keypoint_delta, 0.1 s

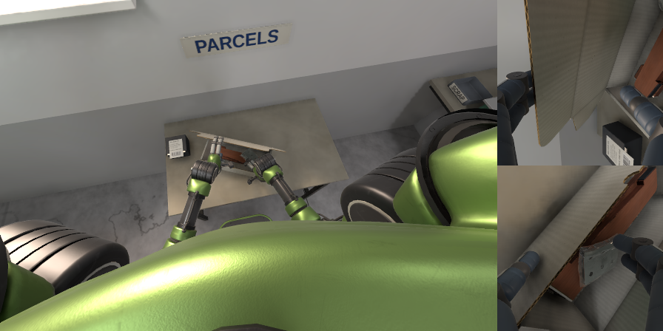R 17 927 335, -40 80 44, -54 -60 59, 84, tips 0 -54 146, 12 42 146, -12 52 146. L -133 760 386, 11 40 91, -5 92 -39, 82, tips 0 53 146, 12 -45 148, -12 -48 148. Base. Head -12 69. Camera 1814, 0 93 36, 100 0 0

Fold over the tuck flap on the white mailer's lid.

R551467497489495522502472523t500500500i500509500m500500500 L438482490506517483512513499t500500500i500493499m500496499 B500500500
